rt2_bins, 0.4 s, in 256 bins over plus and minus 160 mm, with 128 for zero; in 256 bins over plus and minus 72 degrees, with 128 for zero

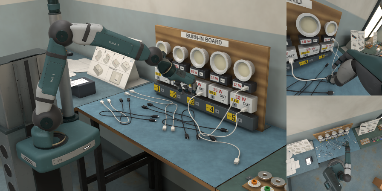R 367 497 199, -19 38 -90, 90 43 -1, 15, tips 15 26 124, 15 68 125, 6 43 75. Base. Camera 1307 -676 802, -67 64 -38, 71 70 -5

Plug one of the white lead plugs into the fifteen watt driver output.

0 87 109 58 112 119 157 215 128 128 128 128 128 128 128 128 128 128 128 128
